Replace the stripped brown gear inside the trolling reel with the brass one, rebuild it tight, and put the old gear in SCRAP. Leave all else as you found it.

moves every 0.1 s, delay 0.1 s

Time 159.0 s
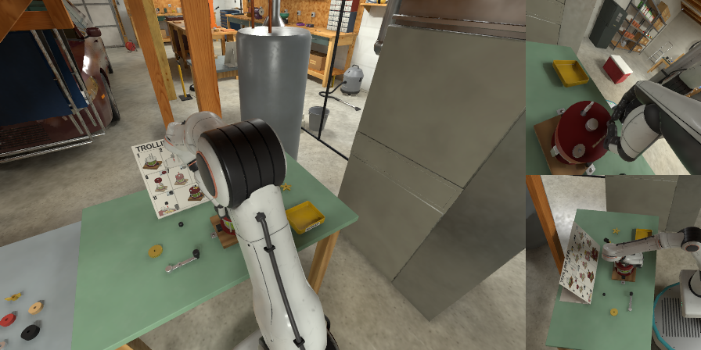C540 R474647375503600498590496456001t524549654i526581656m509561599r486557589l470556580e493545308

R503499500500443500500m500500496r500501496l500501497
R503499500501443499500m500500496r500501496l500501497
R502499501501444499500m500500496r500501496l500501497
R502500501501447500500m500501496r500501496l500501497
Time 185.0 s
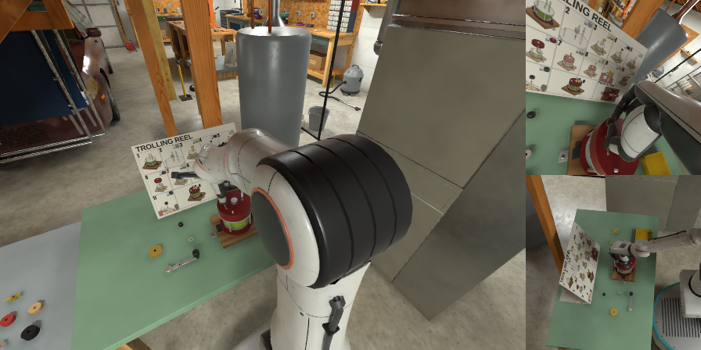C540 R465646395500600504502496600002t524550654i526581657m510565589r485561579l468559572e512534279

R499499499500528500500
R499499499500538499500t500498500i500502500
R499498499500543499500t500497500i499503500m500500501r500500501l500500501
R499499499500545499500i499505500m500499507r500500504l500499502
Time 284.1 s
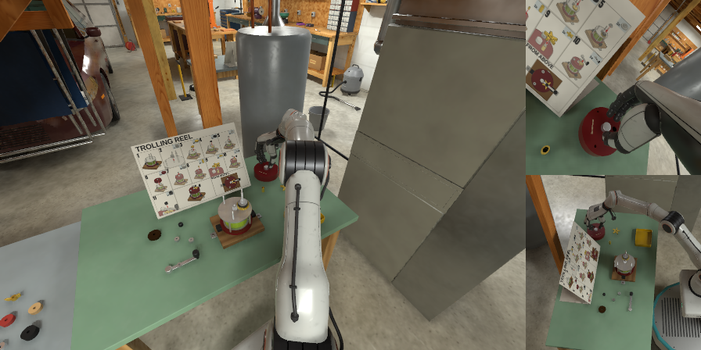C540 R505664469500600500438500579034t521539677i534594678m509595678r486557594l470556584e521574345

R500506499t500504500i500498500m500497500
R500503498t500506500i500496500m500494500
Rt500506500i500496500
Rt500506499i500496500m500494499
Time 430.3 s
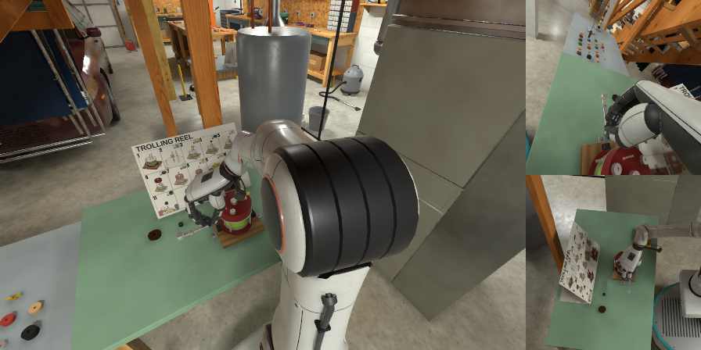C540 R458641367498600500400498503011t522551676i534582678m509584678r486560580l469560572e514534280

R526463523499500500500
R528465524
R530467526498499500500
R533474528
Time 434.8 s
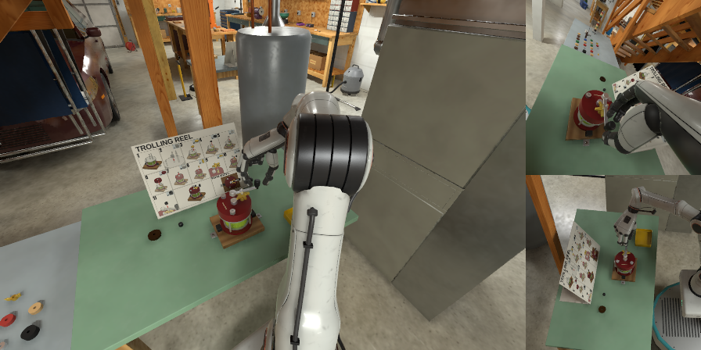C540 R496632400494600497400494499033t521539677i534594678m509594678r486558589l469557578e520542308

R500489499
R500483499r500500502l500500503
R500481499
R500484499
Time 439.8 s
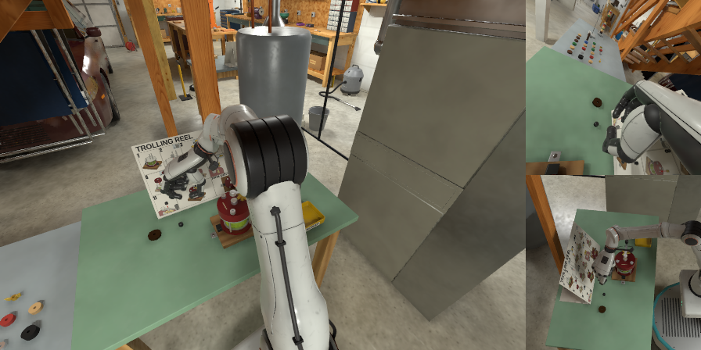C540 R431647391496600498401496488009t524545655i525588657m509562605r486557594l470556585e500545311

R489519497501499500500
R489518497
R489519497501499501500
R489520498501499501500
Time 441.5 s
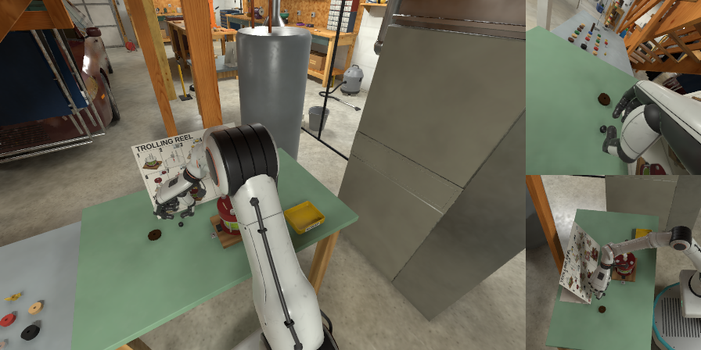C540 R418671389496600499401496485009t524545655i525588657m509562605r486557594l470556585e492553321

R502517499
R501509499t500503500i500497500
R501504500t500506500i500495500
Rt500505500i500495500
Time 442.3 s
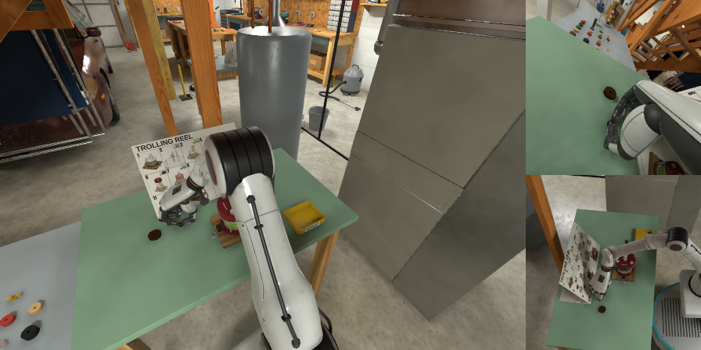C540 R419680389496600499401496485000t525550655i526581657m509562605r486557594l470556585e490556324

Rt500503498i500496497m500500499r500500498l500500498
Rt501506496i501493496m500499495r500500496l500500496
Rt501509496i501492496r500500496l501500496
Rm500500495r500500496l501501496
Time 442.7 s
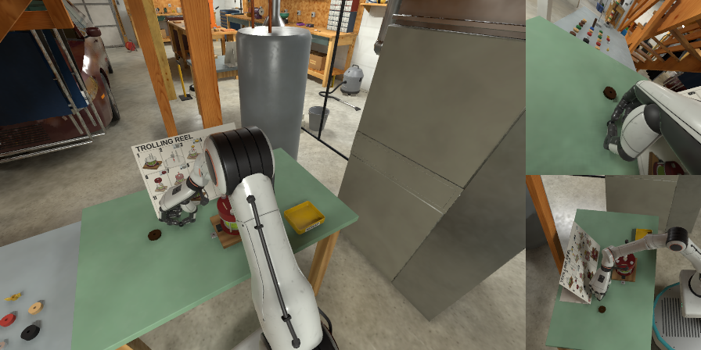C540 R419680389496600499401496485000t524549655i526580657m509562603r486557592l470556583e490556324

Rm500500495r500500496l501501496
Rt501507497r500500496
R500497499i501493497m500500496r500501496l500501497
Rt501506498i501494498m500500496r500501496l500501497
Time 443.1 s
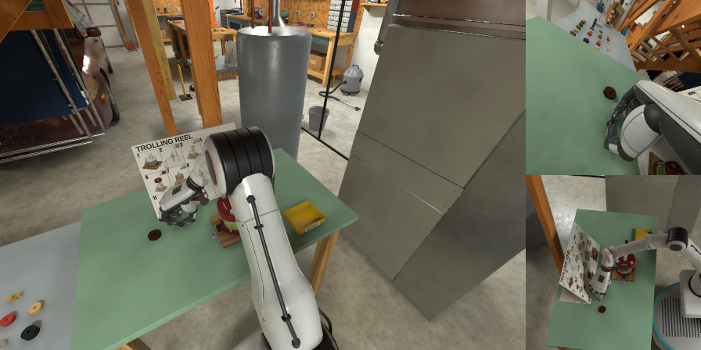C540 R419680389496600499401496485000t524549655i526580657m509561597r486557586l470557578e490556324

R501495499i501495498m500500496r499501496l500501497
R501489500t500505498m500501496r499501497l500501497
R504481500500502500500r499502498
R514472500500511500500m500502498l500501499
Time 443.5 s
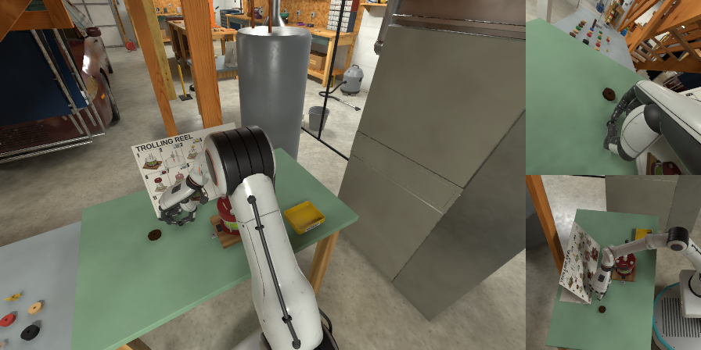C540 R419677389496600499401496485000t524550655i526580657m509562591r486558582l470558574e491555323

R526465501500521500500r500502499
R534462501500526500500t501504498i501496498m500501500
R537463501500528499500
R538462502500528499500m500500501
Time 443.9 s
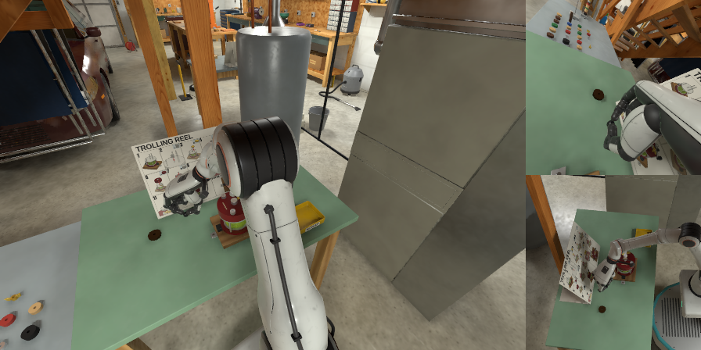C540 R429663390496600501401496512001t524550655i526580657m509564590r486560580l469559573e499544310

R537462502500526499500l501500501
R536463501500522499500r500500501
R538462501500519498500
R538462501500515498500
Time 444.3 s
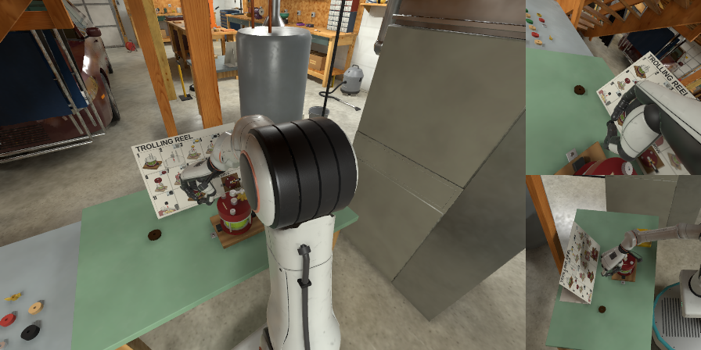C540 R445646391495600502414495550001t525550655i526580657m509564590r486560581l469559573e509536290

R537463502500512498500
R538462502500510498500
R538464502499508498500
R543472503499506499500
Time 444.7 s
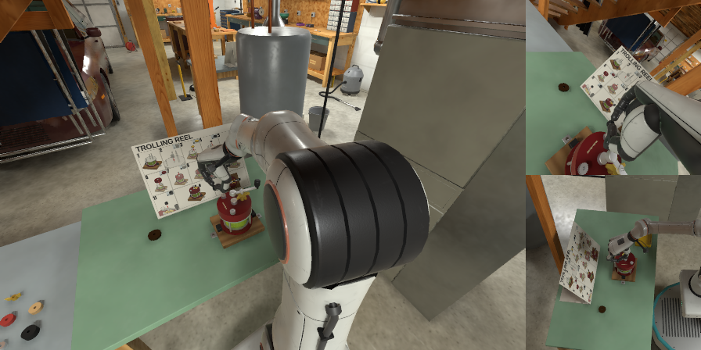C540 R461630392496600504426495567001t525550655i526580657m509564590r486560581l469559574e514534276

R546486503499503499500
R536504502
R523517501499500498500
R512523501
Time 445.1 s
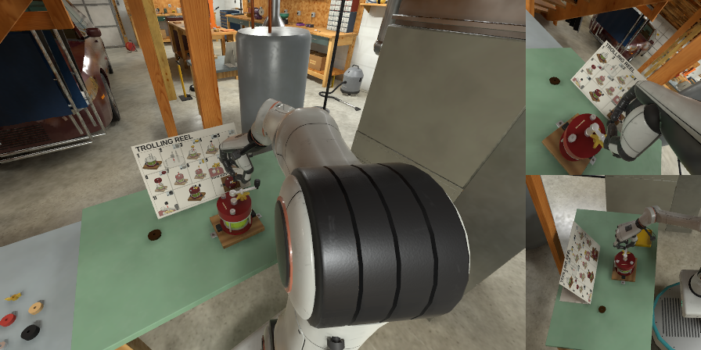C540 R479623393496600504430494571001t525550655i526580657m509564590r486560581l469559574e515534271

R504520500
R500512499
hold
R500499500
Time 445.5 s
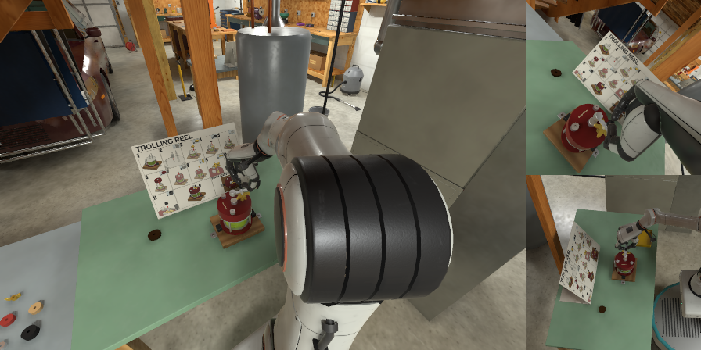C540 R482632393498600503430496571001t525550655i526580657m509564590r486560581l469559574e515534274

hold
hold
hold
R500502500
R500505500
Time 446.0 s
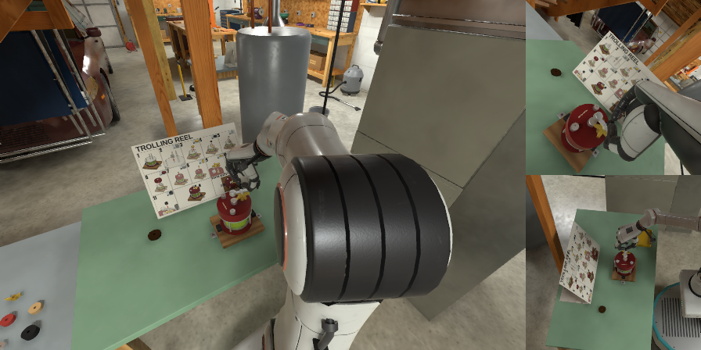C540 R482632394498600503430496571001t525550655i526580657m509564590r486560581l469559574e515534274

R500506500
R501505499
R501505499
R500504499
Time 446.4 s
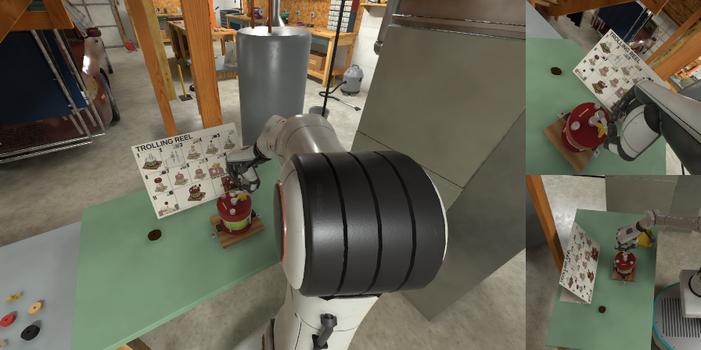C540 R482634394498600503430497571001t525550655i526580657m509564590r486560581l469559574e515534275

hold
R500501499500500501500
hold
hold
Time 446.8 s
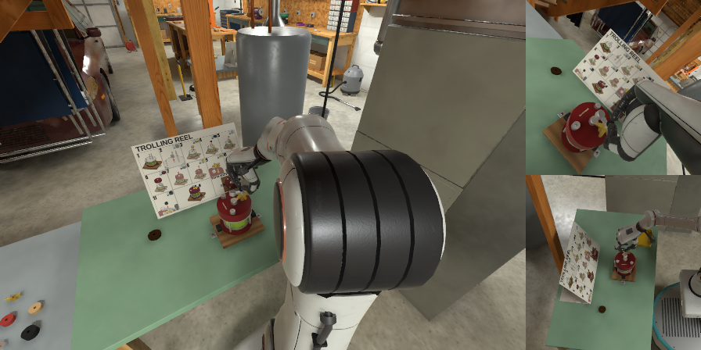C540 R482635394497600503430496571001t525550655i526580657m509564590r486560581l469559574e515534275

R500501499500510500500t500505498i500495498m500500501
R501501499500520499500t501508497i501492496
R501501499500522499500t501509496m500500499r499501499
R501501499500520499500l500500499
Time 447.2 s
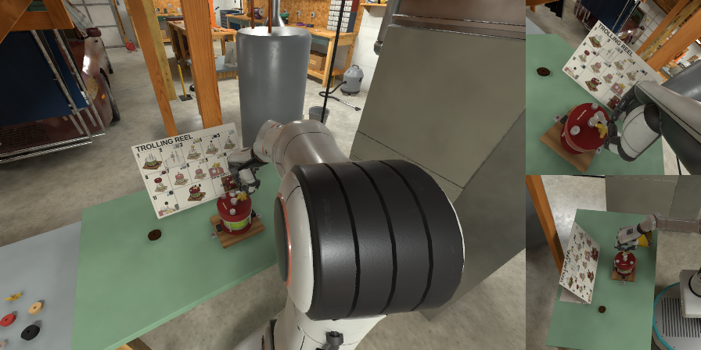C540 R482635394498600503445496583001t524550655i526580657m509563591r486560581l469559574e515534272

R501501499500519499500r500501498
R501501499500518499500
R501501499500517500500
R501501499500516500500
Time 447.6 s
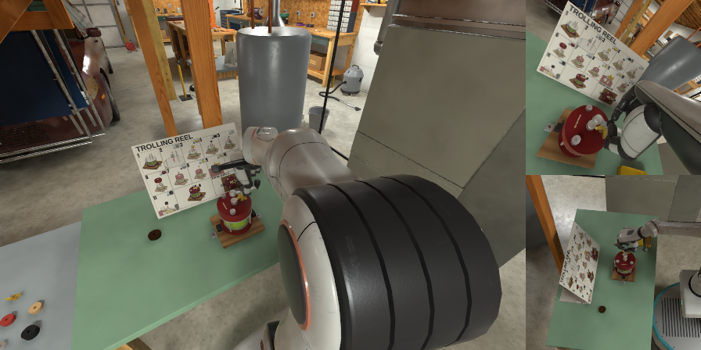C540 R482635394499600503470497595001t524550655i526580657m509563590r486561580l469559573e516534267

R501501499499517499500
R500500499499517499500
R500501499499519499500
R501501499499522499500
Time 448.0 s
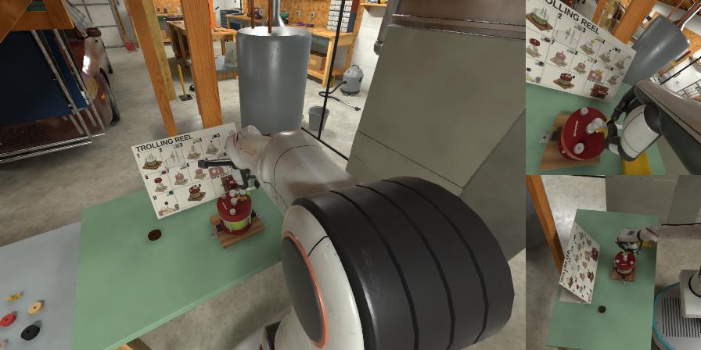C540 R482635393499600502495498600001t524550655i526580657m509563590r486561580l469559573e517534266

R501501499499525499500
R501500499499530500500
R501500499498536500500
R501500499498542500500
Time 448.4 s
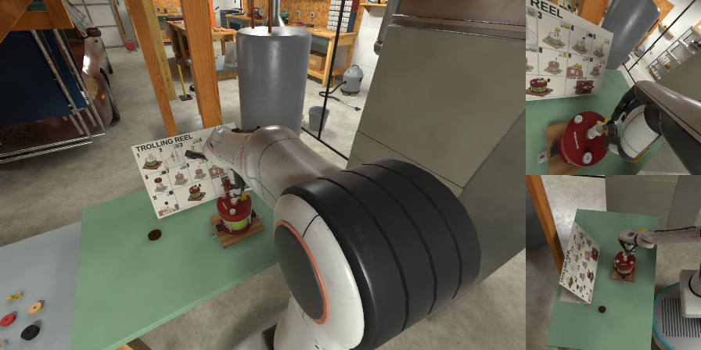C540 R482635393499600501537500593001t524550655i526580657m509563590r486561580l469559573e516534270

R501500499498546500500
R500500499498549500500
R500500499499551499500
R499500499499553498500
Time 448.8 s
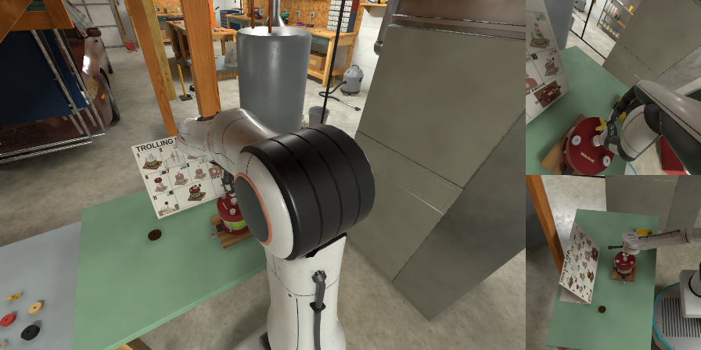C540 R482635392498600500589502546001t524549655i526580657m509563590r486561580l469559573e508535285

R499500499499554498500
R499500499499555498500
R499500500498556498500
R499500501498557498500
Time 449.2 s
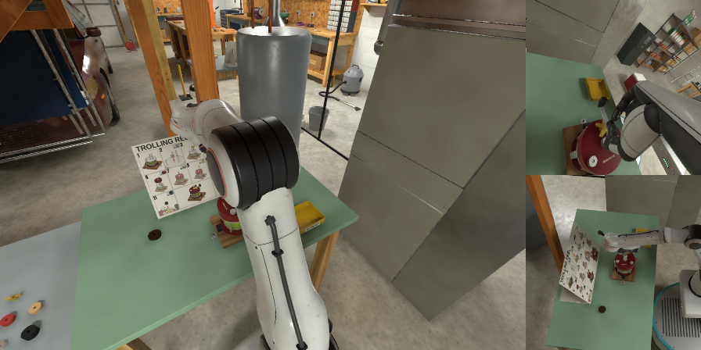C540 R482635391502600501594499467001t524549655i526580657m509563590r486561580l469559573e497543305

R499500501498558499500
R500501502498557500500
R500501502498552501500
R501500502499548501500
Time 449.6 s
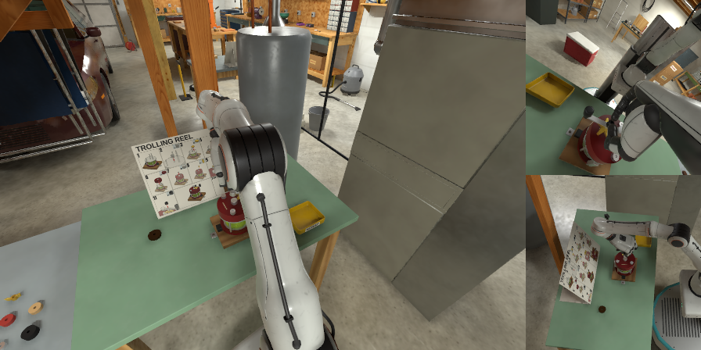C540 R481635391503600497536496407001t523550655i526580657m509563590r486561580l469559573e495554324

R501500501500543501500
R501500501500536502500
R501500500500524502500
hold
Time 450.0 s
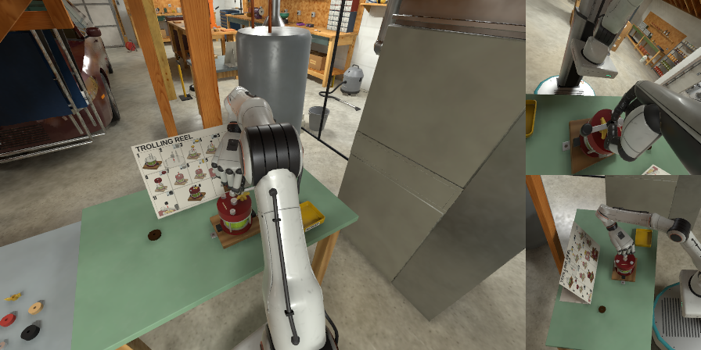C540 R480635392500600495477495403001t523550655i526580657m509563590r486561580l469559573e503556328

hold
R501499499501500501500t502508496i501493497m500501499
R501498499501498500500t501504499i501497499
R502496499501488500500t500499500i500501500m500499500
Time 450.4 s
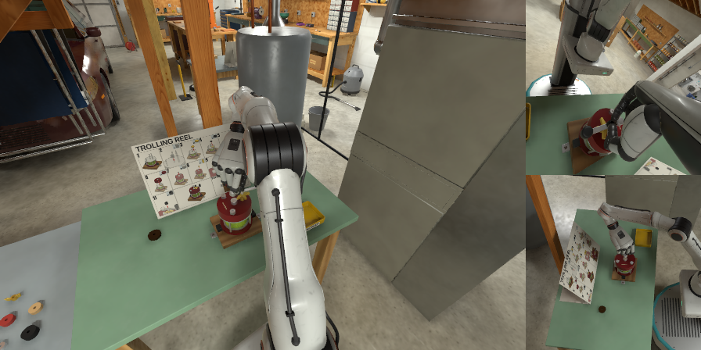C540 R480635392499600496474496404001t524549655i526580657m509564589r486561580l469559573e504555328

R502494499500476500500m500499501
R501492498500467500500t500497500i500502500
R500492498500463500500t500495500i499506500m500499506r500497504l501498503
R500494498501456499500t500498500m500499508r500496505l501496505
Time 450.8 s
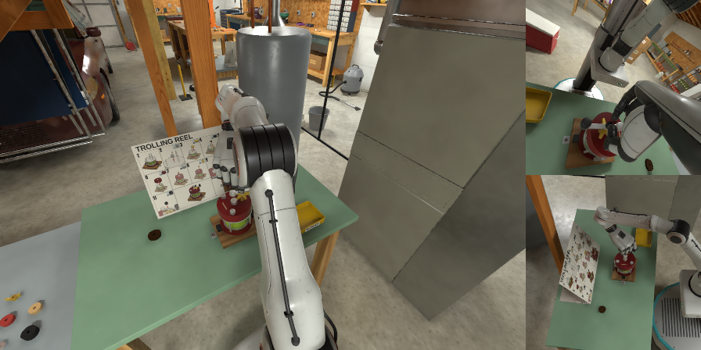C540 R481633392500600496514496401004t524548655i526582657m509563590r486561580l469559573e500555328

R501497497502449499500m500500509r500498509l501498507
R501498497502444500500i500501499m500500504r500499507l500499505
R502498498502443500500m500500503r500500503
R503498499502445501500m500500503r500500503l500500502
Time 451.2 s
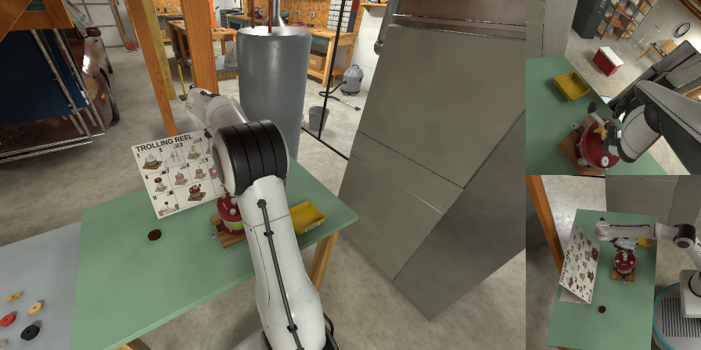C540 R482632392500600499579499439007t524546655i525587657m509562599r486557589l469556580e495549318

R503498499501445502500t501500500r500500503l501500502
R502498500501447502500m499500503l501500502
R501499500501446502500m499500503r500500502l501500503
R501498500502448501500m500500503
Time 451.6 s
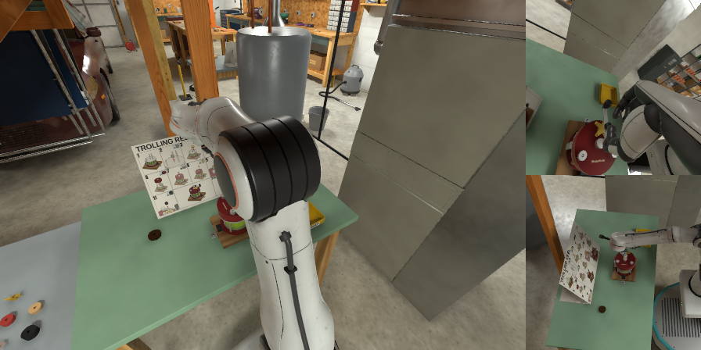C540 R482632392497600498598503518007t525546655i525587656m509562603r486557592l470556583e501539298

R501498500502448500500m500500502
R501500500502449500500
R500503500503451500500
R500505500504454500500
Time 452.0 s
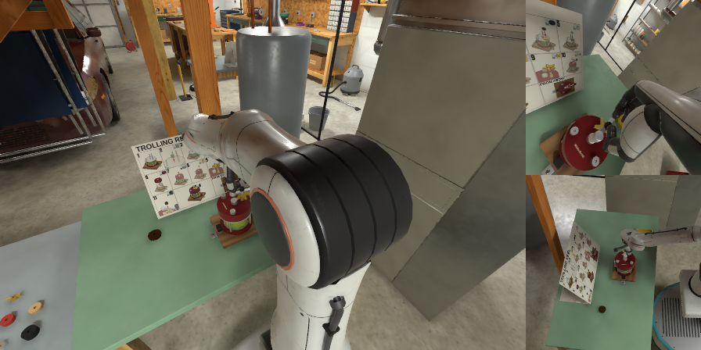C540 R482632393500600497556503583007t525546655i525587656m509562605r486557593l470556585e512534279

R500506500504462501500
R500504500504471502500t500503500i500497500
R501502500503484501500t500505500i501495500
hold
